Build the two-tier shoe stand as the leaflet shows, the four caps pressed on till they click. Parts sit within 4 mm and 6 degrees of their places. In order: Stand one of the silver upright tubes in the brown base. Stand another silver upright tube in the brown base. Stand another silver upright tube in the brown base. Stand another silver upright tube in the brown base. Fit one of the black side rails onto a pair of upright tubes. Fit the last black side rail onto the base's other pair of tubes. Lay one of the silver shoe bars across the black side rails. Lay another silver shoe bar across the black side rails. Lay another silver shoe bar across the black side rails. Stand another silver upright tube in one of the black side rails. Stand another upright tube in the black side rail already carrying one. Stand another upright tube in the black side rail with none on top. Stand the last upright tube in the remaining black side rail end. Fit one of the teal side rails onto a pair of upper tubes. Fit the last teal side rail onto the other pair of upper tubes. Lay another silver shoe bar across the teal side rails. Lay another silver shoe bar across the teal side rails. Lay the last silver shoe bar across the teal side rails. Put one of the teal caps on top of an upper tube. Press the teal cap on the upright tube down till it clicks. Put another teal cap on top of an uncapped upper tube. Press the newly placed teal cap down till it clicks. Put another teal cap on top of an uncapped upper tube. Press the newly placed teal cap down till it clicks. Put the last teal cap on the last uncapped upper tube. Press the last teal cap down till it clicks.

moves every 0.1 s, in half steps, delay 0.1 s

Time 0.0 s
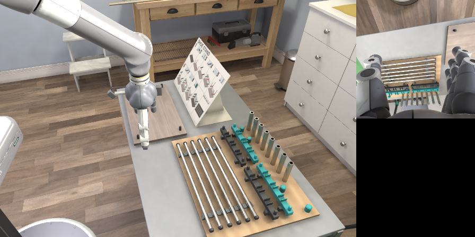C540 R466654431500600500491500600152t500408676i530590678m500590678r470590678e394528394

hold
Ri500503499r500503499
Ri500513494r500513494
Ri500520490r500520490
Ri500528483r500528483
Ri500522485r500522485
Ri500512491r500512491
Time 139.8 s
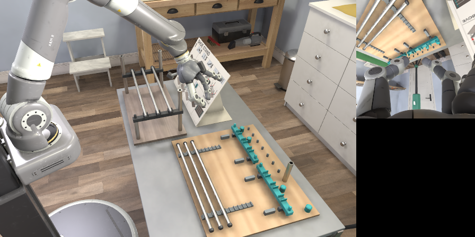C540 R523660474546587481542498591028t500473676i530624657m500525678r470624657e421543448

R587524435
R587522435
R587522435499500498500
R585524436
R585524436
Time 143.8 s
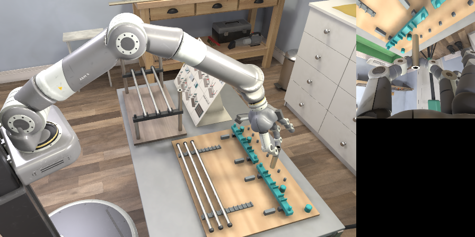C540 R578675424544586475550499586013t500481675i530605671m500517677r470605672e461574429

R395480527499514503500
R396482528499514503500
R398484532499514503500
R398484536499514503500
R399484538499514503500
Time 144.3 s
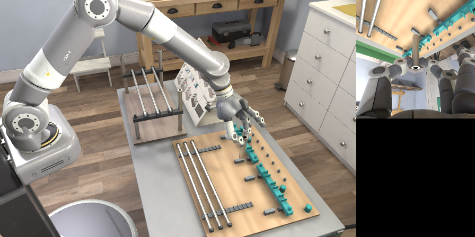C540 R549670431540586470560499580013t500481675i530598675m500517677r470598676e443555438

R400484540499514503500
R400484544499514503500
R401484546498514501500
R403484548498514501500
R405484548499514503500
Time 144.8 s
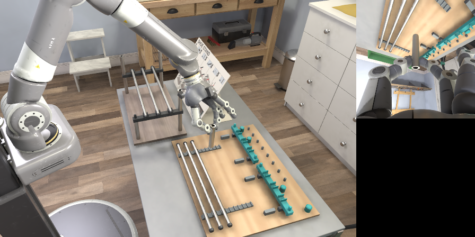C540 R522665442536586465570499572013t500481675i530598675m500517677r470598676e425544444

R406484550499514503500
R405484551499514503500
R403482552499514503500
R406482553498514501500
R407484554500514500500
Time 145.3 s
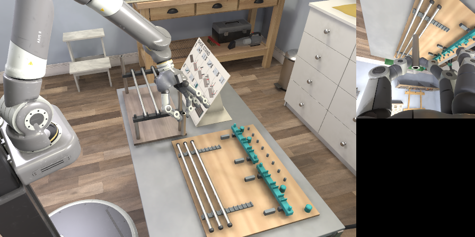C540 R495660455531587461578500562013t500481675i530598675m500517677r470598676e409537444

R407484554501514502500
R406484553499514503500
R407484554499514503500
R405484555498514501500
R407484554498514501500
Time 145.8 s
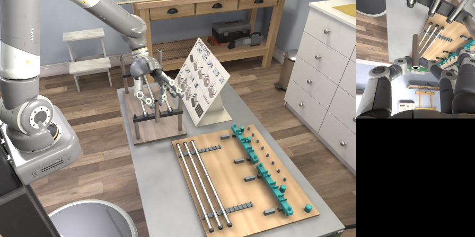C540 R469656469526587458585499552013t500481675i530598675m500517677r470598676e399534442

R410486552499512503500
R418490550499512503500
R438496537501510502500
R462500523501506502500
R484502512
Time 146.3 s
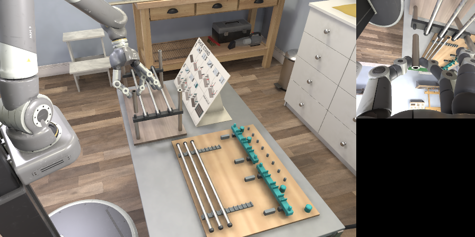C540 R449653480522587455590500543013t500481675i530598675m500517677r470598676e393533443

hold
hold
hold
R497506499501502497500
R496514500
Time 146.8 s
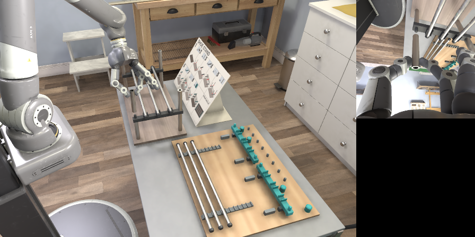C540 R447654481521587455591500543013t500481675i530598675m500517677r470598676e393534444

R497520502501500497500
R500524500
R500528500
R500528500
R500522500
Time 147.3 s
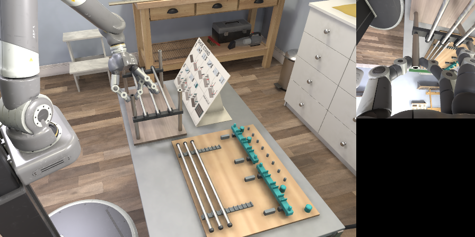C540 R447660481522587455591498542013t500481675i530598675m500517677r470598676e394535447

R500516500
hold
hold
hold
hold
Rt500506498m500491497
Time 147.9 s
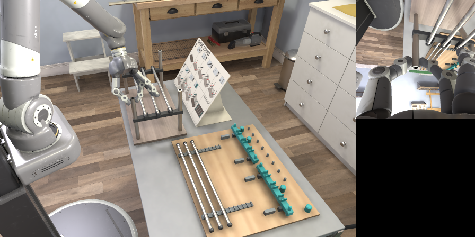C540 R447663481522587456591498542013t500481675i530598675m500517678r470598676e395536449

Rt500501500m500499500
R500498500t500498500m500501500
Rt500497500m500502500
Rt500496500m500503500
Rt500495500i500508496m500505500r500508496
R500490500i500515491r500515491
R500480500t500498500i500519487m500502500r500518488
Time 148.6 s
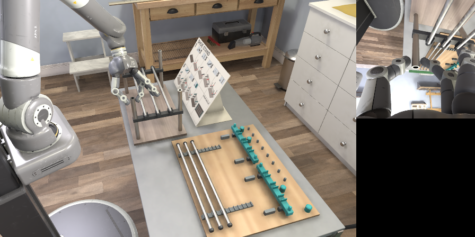C540 R447663481522587456591498542023t500476676i530602674m500522678r470602674e395536449

R502470499i500516488
R505462497i500512490r500511491
R523452495503500501500i500508493r500509492
R547450493507502503500i500505496r500507494
R578470485509504504500
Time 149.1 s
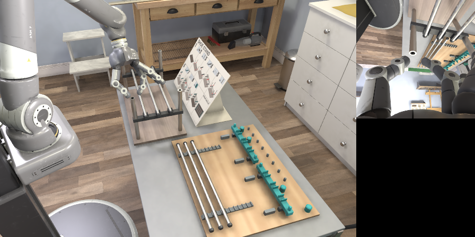C540 R450652481522588457591498542025t500475676i530622658m500523678r470621660e393533443

R602494483512504504500
R610512485512504504500r500501499
R610520485511502503500
R607526484511502503500
R607530484513502502500
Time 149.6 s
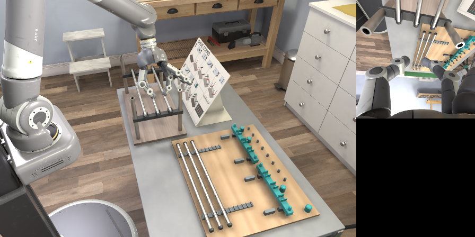C540 R478653477517593466592498539025t500475676i530624657m500523678r470624657e402536445

R606534482513502502500
R605538483514504503500
R603542484514504503500
R603544484513502502500
R601546485514502501500
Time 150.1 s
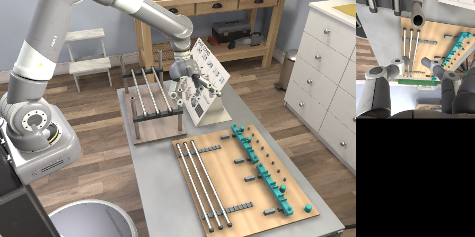C540 R507663473511596476594498535025t500475676i530624657m500523678r470625657e421545451

R601548485514504501500
R599550486513504502500
R598554487513502502500
R597556486514502501500
R594558485514504501500
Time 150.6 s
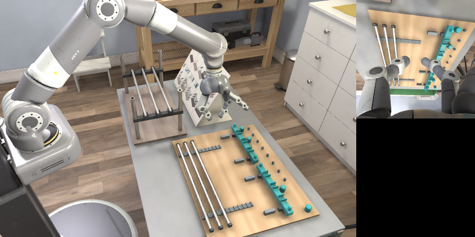C540 R534677469508599486595497532025t500475676i530624657m500523678r470625657e444561451

R592560486514504501500
R592562489514504501500
R587564489513504502500
R578562490512502500500
R555548495511502498500
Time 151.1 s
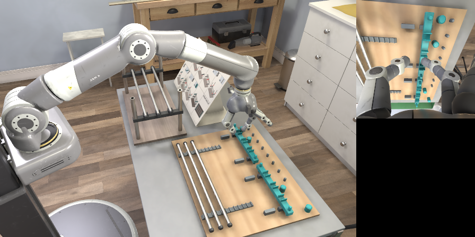C540 R559693466504600497596497528025t500475676i530624657m500523678r470625657e464587445

R531532497507502500500
R513516502
R504506502502500499500
hold
hold
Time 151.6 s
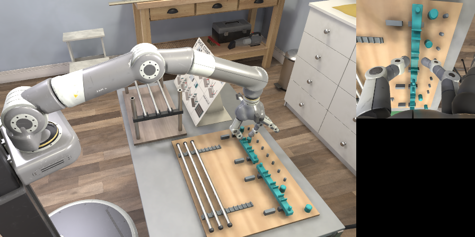C540 R565699465504600502596496527025t500475676i530624657m500523678r470625657e471601442

R499512503501500497500
R498522504
R497528502499500498500
R498534501
R498534501
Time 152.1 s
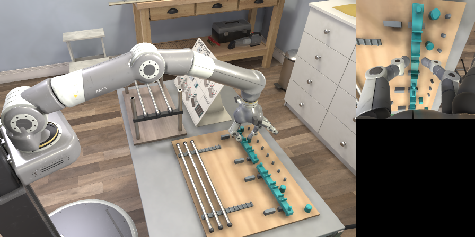C540 R565704466506600501596494527025t500475676i530624657m500523678r470625657e470601442

R500528500
R500520500
R500514500t500504500m500496500
R503506501t500505500m500495500
R503500501m500495500
